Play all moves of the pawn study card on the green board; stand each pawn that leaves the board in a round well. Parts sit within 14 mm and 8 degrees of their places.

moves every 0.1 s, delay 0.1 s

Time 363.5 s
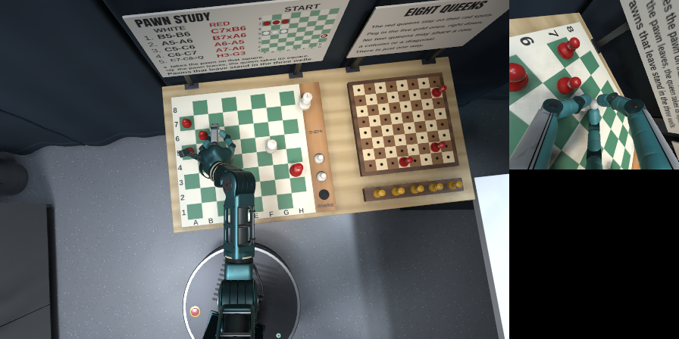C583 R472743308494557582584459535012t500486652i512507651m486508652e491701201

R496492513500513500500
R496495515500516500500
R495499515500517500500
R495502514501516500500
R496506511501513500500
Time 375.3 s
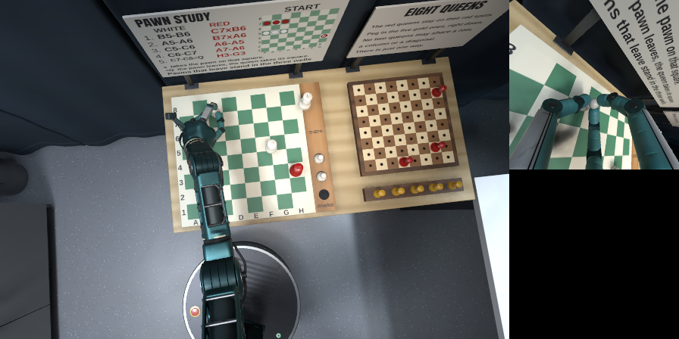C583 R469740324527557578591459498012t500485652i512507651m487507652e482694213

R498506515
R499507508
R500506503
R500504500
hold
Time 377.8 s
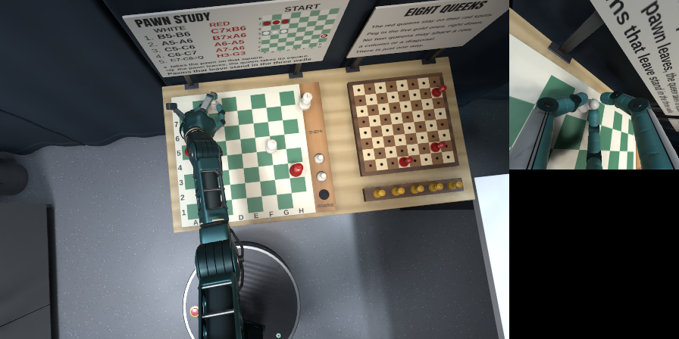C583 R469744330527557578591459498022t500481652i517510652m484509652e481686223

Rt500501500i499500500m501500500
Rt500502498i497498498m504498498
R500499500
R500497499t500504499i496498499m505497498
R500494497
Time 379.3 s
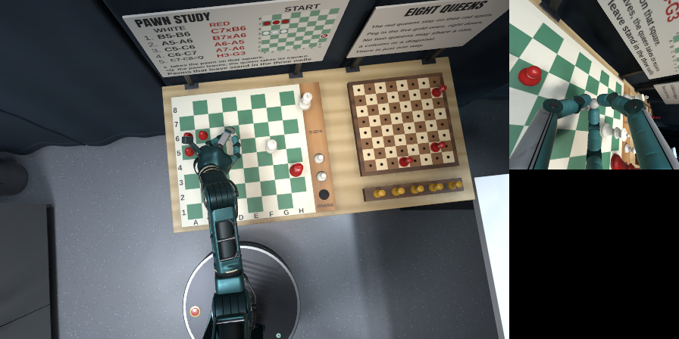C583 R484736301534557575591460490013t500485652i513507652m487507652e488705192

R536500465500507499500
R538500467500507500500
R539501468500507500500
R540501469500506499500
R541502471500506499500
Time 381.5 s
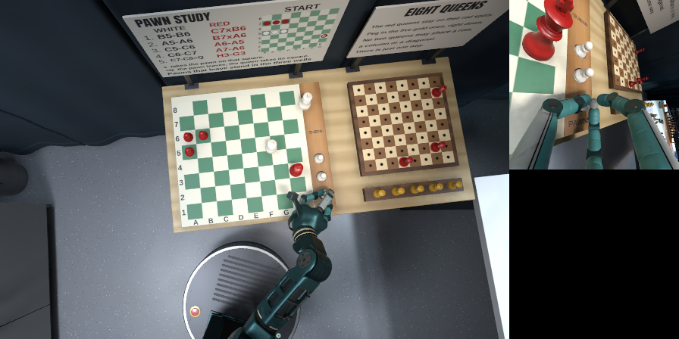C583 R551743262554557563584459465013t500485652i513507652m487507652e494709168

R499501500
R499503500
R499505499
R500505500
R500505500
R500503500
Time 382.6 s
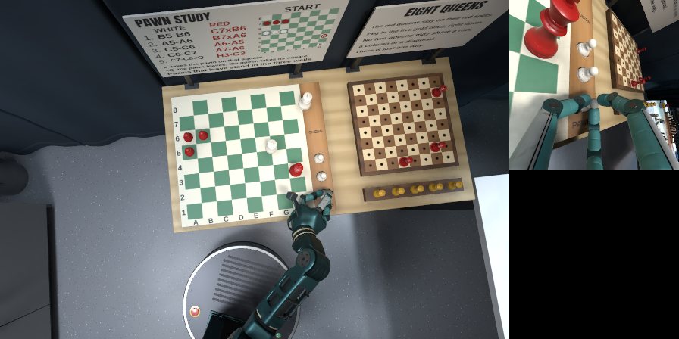C583 R551745262554556563584459465013t500486652i513507652m487507652e494709168

Rt500499500i501500500m499500500
Rt500498500i501501500m499501500
Rt500497500i502501500m498501500
Rt500497500i502501500m497502500
Rt500494500i505503499m494503500
Rt500493500i506504499m493504500
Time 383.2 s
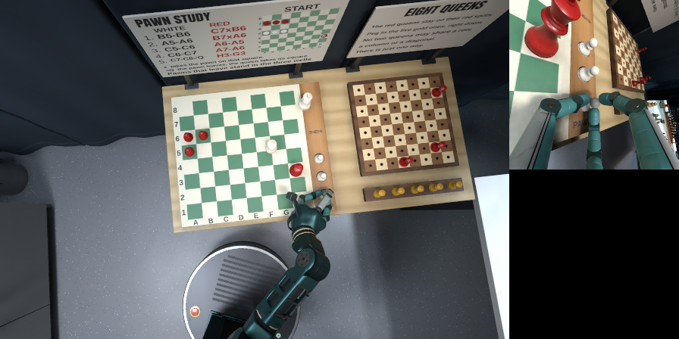C583 R551746262554557563584459465018t500483652i515509653m485508652e494709168

Ri505503500m495503500
hold
R498497499t500496500i503502500m496502500
R494492495t500494500i505503500m495503500
R487487495500499501500
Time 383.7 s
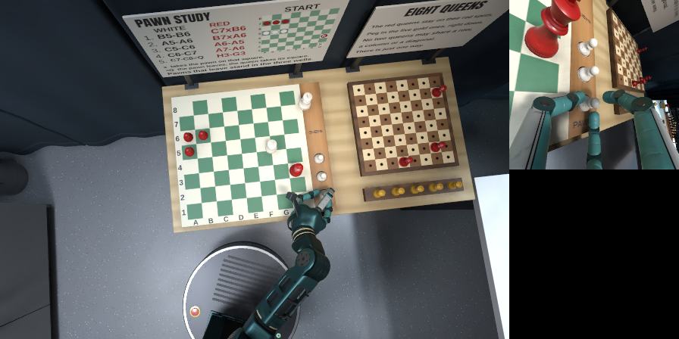C583 R551745262554557563584459465033t500475652i522512652m479512652e494709167

R477481500499497501500
R469477509499495500500
R464477518499493501500
R462479525499491501500
R462480528498491501500
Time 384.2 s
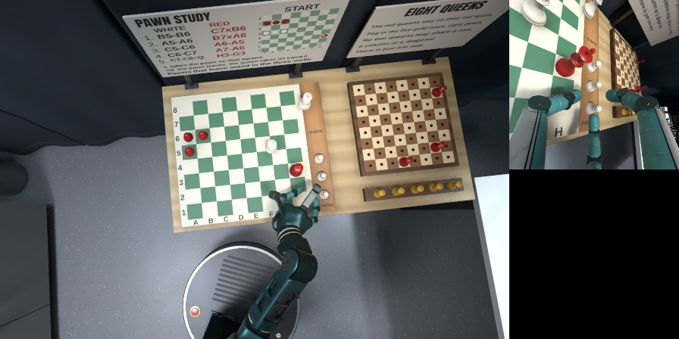C583 R537735264548558566587459472043t500470652i526515652m474515652e492709166

R462481530498491502500
R462483532498490502500
R463487533499491501500
R469492532499493501500
R477498528499495501500
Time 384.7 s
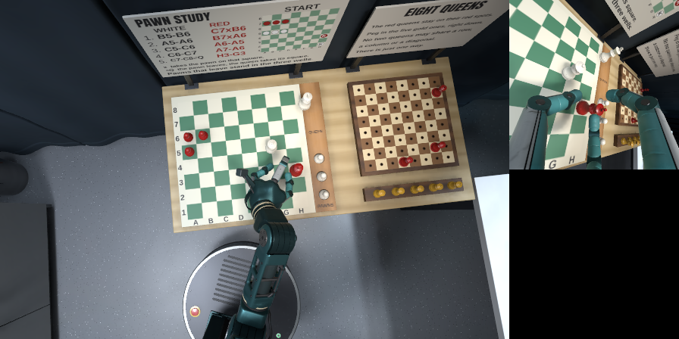C583 R516726281536561571591460488043t500470652i526515652m474515652e495708179

R489506521
R497509513500498500500
R500505506
hold
hold
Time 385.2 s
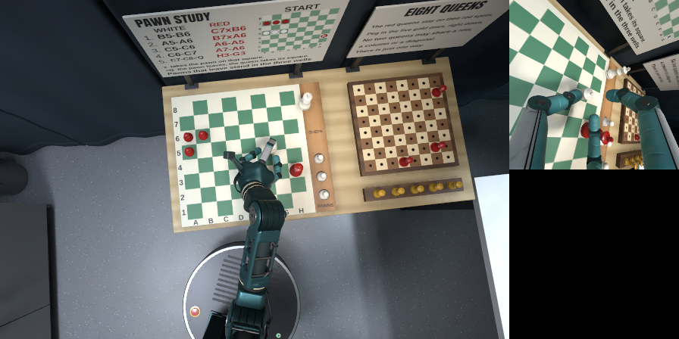C583 R509728291532562572592460493043t500470652i526515652m474515652e496706187

hold
hold
R503509506
R505517512
R506519513
R506517511
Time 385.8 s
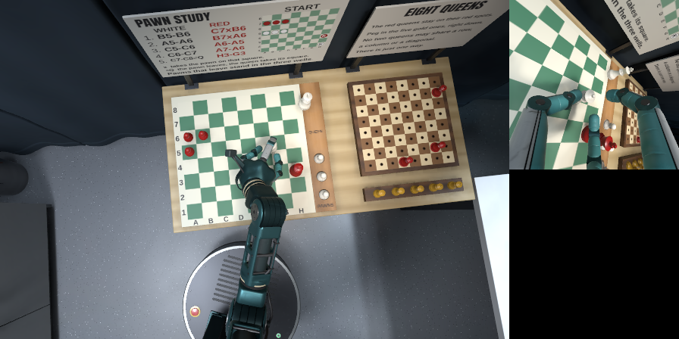C583 R510731293532562572592461493043t500470652i526515652m474515652e496706188

R504513508
R502508506
R501504503
hold
R500500500
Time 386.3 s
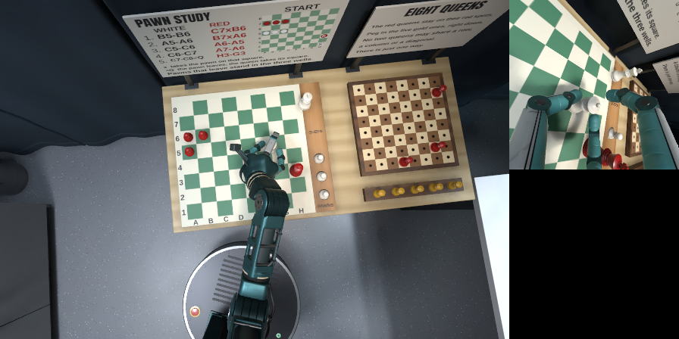C583 R512738298532562572592461493043t500470652i526515652m474515652e497705191

hold
Rt500503500i498499500m502499500
Rt500508500i493496500m506496500
Rt500512500i490494500m510495500
Rt500512500i490494500m510494500
Rt500502499i498499499m502499499
Rt500505498i493496497m506496497
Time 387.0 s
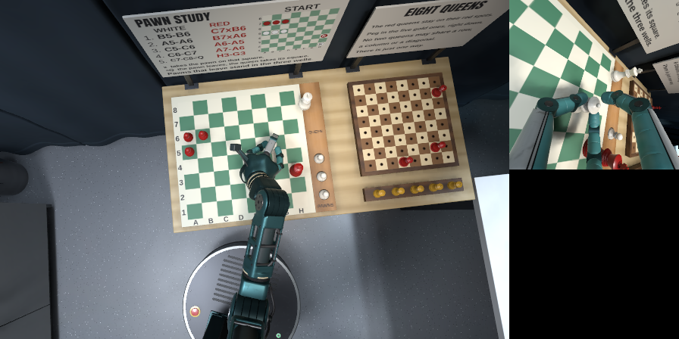C583 R512738298532562572592461493023t500481653i517510653m482510652e497705191

hold
R499497501t500504499i497498499m504498499
R498493502m504497499
R494491505t500503499i498499500m506497498
R489490508500499500500
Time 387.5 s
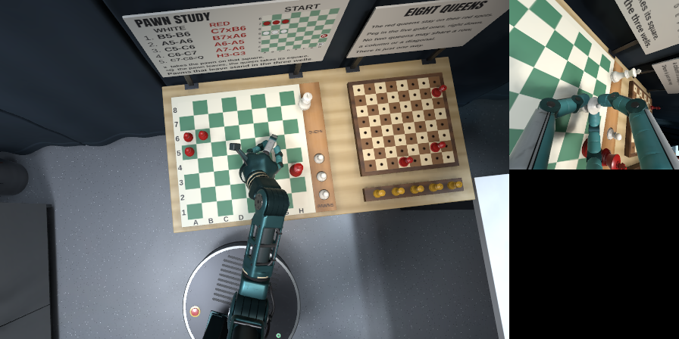C583 R512736298532562572592461493018t500483652i513508651m483510652e497704192

R481491514500498500500i498499499
R473493521500497500500
R466496526500496500500
R462497529500495500500
R461498529500494501500t500504498m506496497
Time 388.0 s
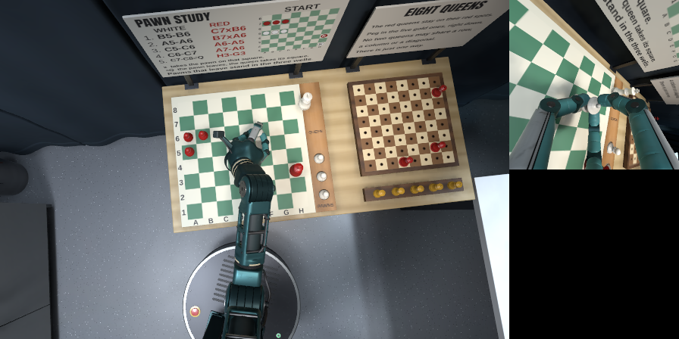C583 R500732307529562573592460497017t500483652i513508651m484509652e494701200

R460499530500493501500i497499499
R461501529500494500500t500505498i496498498m507495496
R462502528500495500500m508495496
R468504524500495500500m508495496
R474505519m508495496
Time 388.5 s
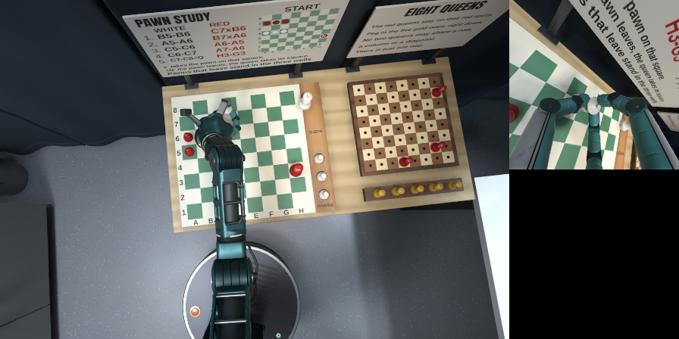C583 R478733323521562575592460507017t500484652i513507651m484509652e487692215

R483507513501498501500
R489508508
R495508504
R498507501
hold
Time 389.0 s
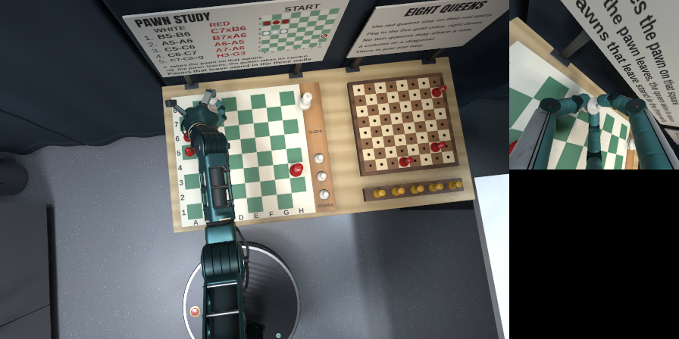C583 R469737330518562577591461510017t500484652i513507650m484509652e483686223

hold
Rt500503499i499500500m506496497
Ri499500500m506496497
Rt500502499i499500500m504497497
R500501500t500501499m501499499
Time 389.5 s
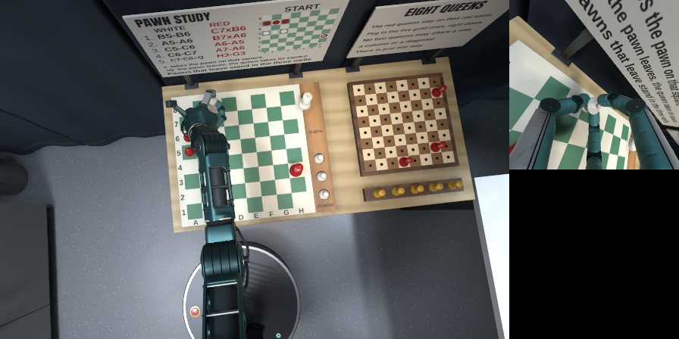C583 R469738330518562577592461510017t500483652i513508651m484509652e483686223

Rt500499500i500500499m499500500
R500501500i501500499m499501500
Rt500498500i502501499m498501500
Rt500497500i502501500m497502500
Rt500493500i505503500m494503500
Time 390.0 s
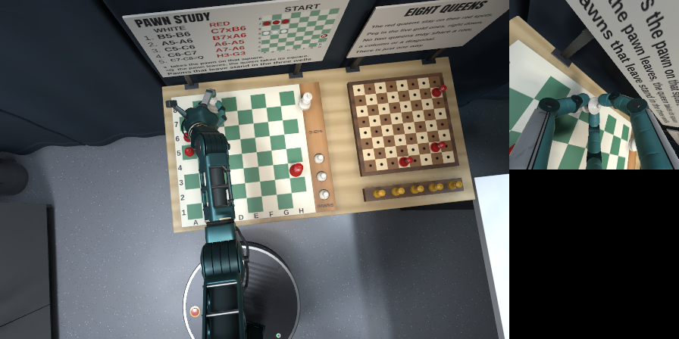C583 R469738330518562577592461510020t500482652i514508650m483510652e483686223

Rt500489500i510506501m492505500
Rt500491501i509505502
Ri507504502
R500499499
R500494495
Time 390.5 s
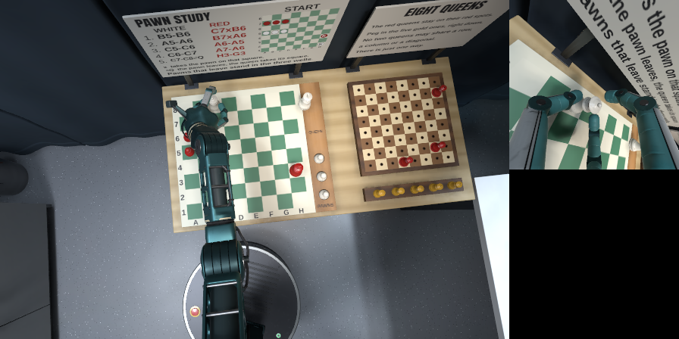C583 R469738330518562577592461510042t500471652i524514652m474515652e483686223

R501488490
R506484482499501500500
R512482475499502500500
R521483470500503500500
R529486467500504500500
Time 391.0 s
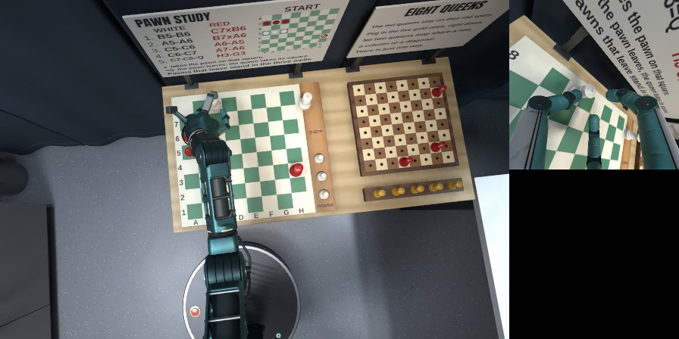C583 R471731323519562576592461509043t500470653i526515653m474515652e485692215

R533489465499505500500
R534490466499505500500
R535492467499505500500
R536493467499506500500
R536494466499506500500
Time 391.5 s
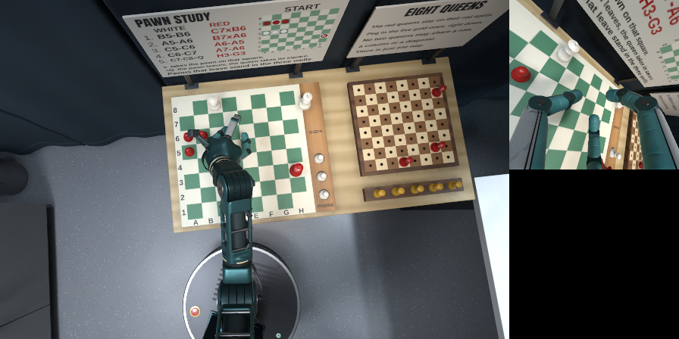C583 R489725304524563574592462502043t500470653i526515653m474515652e491702199

R536494467499506500500
R537495468499506500500
R538496468499505500500
R538497469499505500500
R537499470499505500500
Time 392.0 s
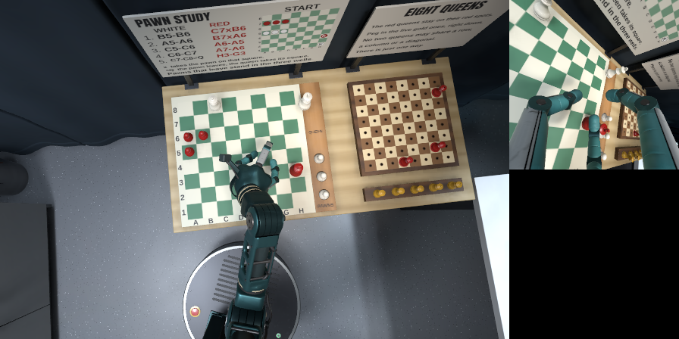C583 R509722286531565570592462494043t500470653i526515653m474515652e496706186

R535502475
R531505482500503500500
R522509491
R513511500
R506508503
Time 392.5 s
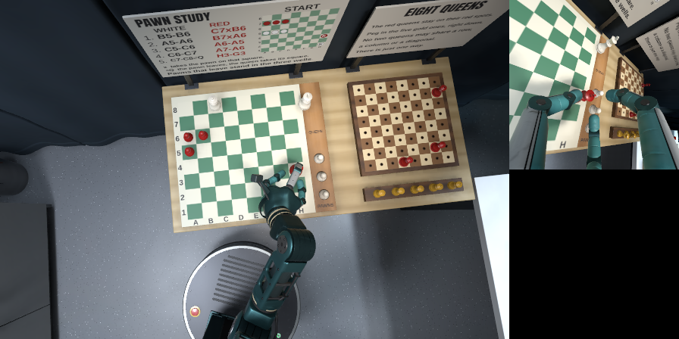C583 R526724274534565568592463489043t500470653i526515653m474515652e498708179

hold
hold
hold
hold
hold
hold
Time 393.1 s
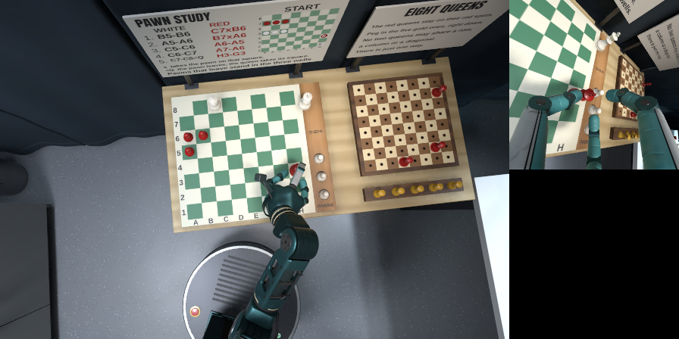C583 R528726275535565567592463488043t500470653i526515653m474515652e498708179

R500499500
hold
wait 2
R503509505
R506518511
R506520512
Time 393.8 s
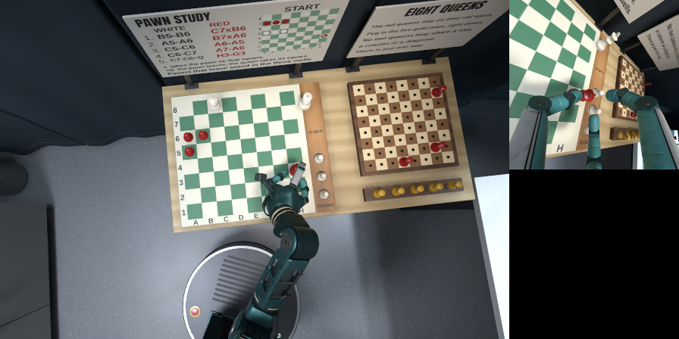C583 R528727276535565567592463488043t500470653i526515653m474515652e498707179

R505518510
R504513508
R503509506
hold
R501501500
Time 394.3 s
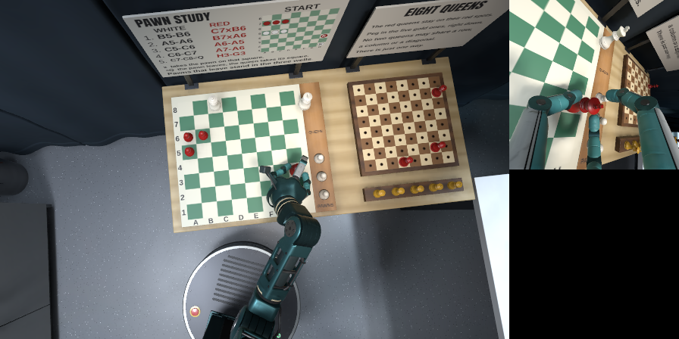C583 R531735281535565567592463488043t500470653i526515653m474515652e500707182

hold
R500501500499500500500
hold
Rt500503500i497499500m501499501
Rt500509500i493496500m506496501
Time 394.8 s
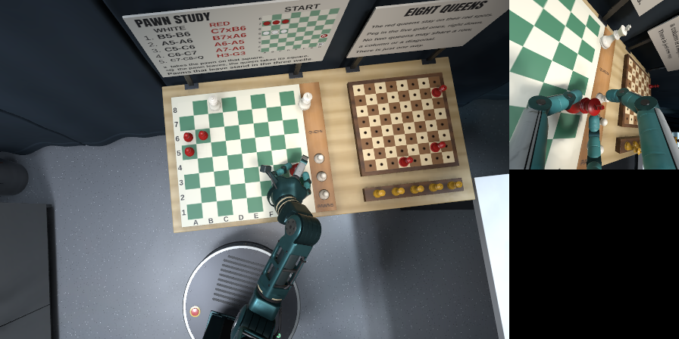C583 R531736281535566567592462489043t500470653i526515653m474515652e500707182

Rt500513500i489494500m510494500
Rt500511500i489494500m511494500
Ri495497500m505497500
Rt500501500i496498500m505497500
Rt500504498i496498498m505497498
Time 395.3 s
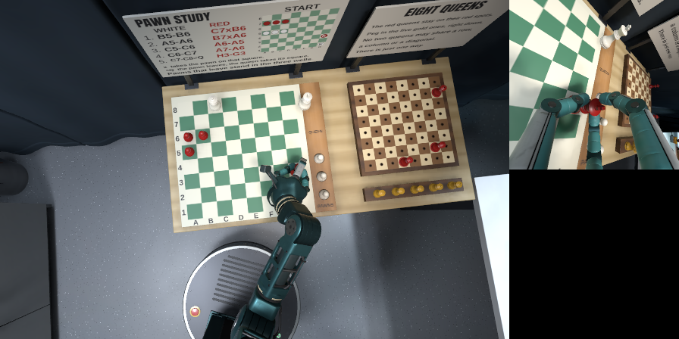C583 R531736281535566567592462489021t500483653i515509653m482510653e500707182

R500500500t500507496i492495495m509495495
Rt500508496i491495495m509495495
R499497500
R498494500t500506498i494497497m508495496
R494492500t500505498i496497498m507496496
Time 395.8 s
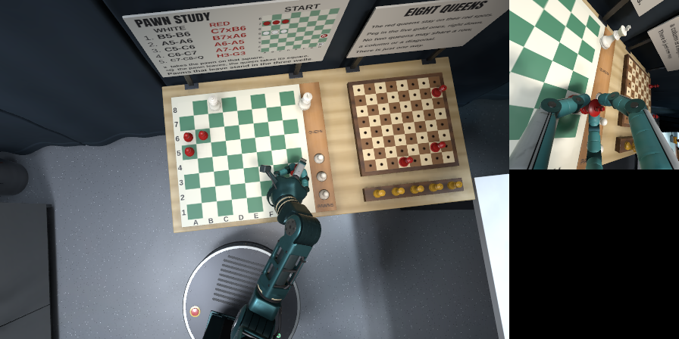C583 R531735281535566567592462489018t500484652i514508652m483510653e500707182

R488491499500501499500
R482495498
R479499498500501500500m507495496
R482503499
R488507499501501500500
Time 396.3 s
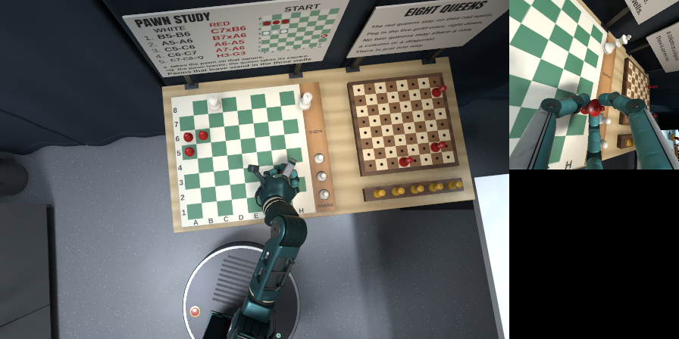C583 R523733280536565566592462487019t500484652i514508652m483510653e497707181

R494508500
R498506500
R499503500
hold
R500500500
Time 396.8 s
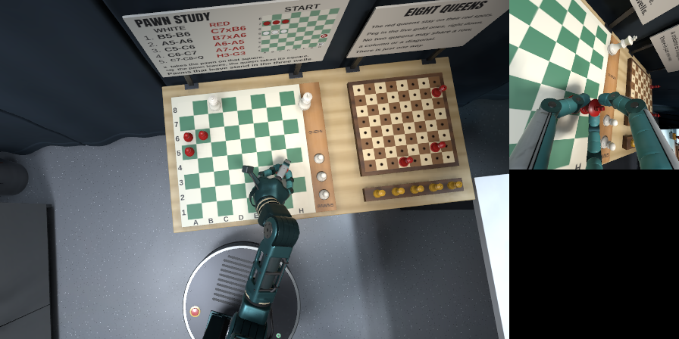C583 R520736280537565566591462486019t500484652i514508652m483510653e496708178

hold
Rt500504498i496498498m506496497
R500501500t500501499i499499499m502499499
Rt500499500i501500500m499500500
Rt500499500i501501500m499501500
Rt500498500i502501500m498501500
Rt500498500i502501500m497501500
Rt500493500i505503500m495503500
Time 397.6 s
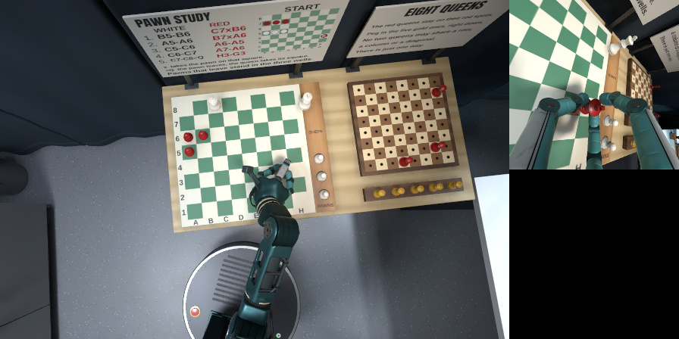C583 R520736280537565567591462486023t500481652i516509652m481511653e496708178

Rt500489500i510506500m491505500
Rm494504500
Rm497502500
R500499499
R498494496
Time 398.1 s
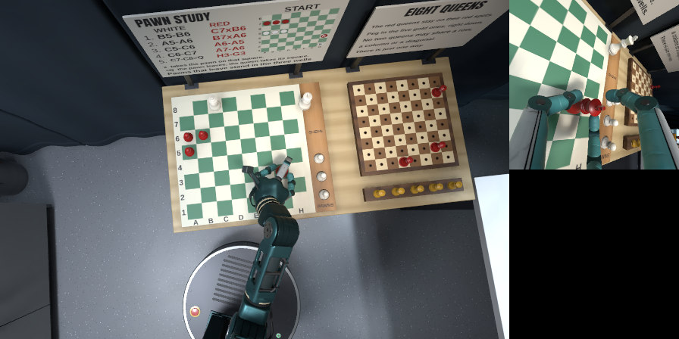C583 R520736280537565566591462486044t500470652i526515652m474515653e496708178

R495487492
R492479486
R489473480
R486470474
R484469471
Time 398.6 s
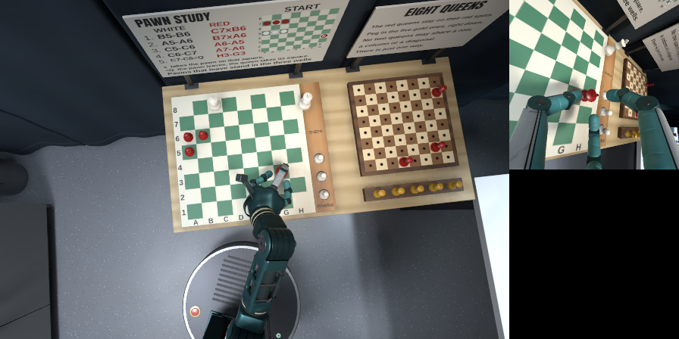C583 R516726273537565567592462487044t500470652i526515652m474515653e494708175

R484471471
R485475475
R489481481
R493486487
R497493494
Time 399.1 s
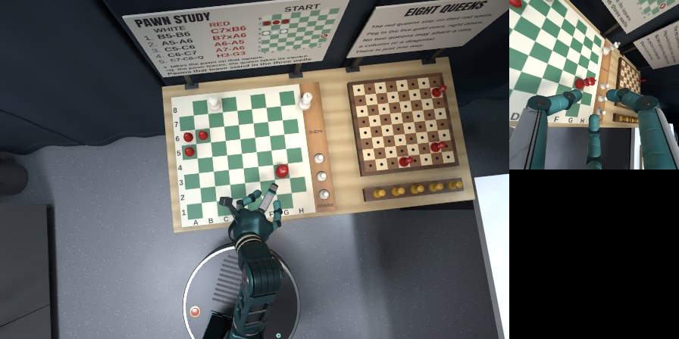C583 R509712259537565567591462486044t500470652i526515652m474515653e492709168

R499498499499500500500
hold
hold
hold
hold
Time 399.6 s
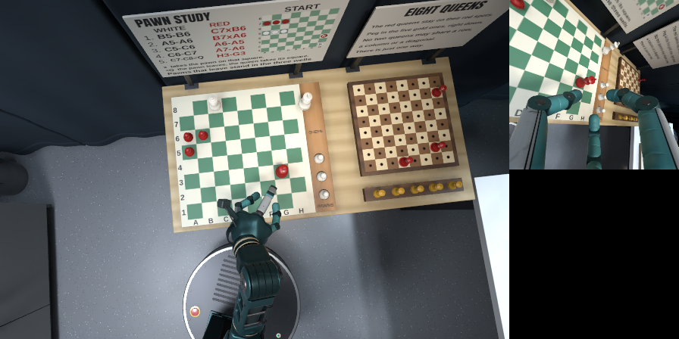C583 R508711258537565566591462487044t500470652i526515652m474515653e492709168

hold
hold
hold
hold
hold
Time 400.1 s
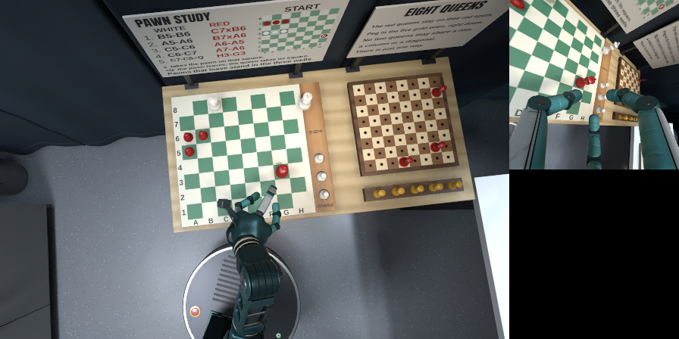C583 R508711258537565566591462487044t500470652i526515652m474515653e492709168

done
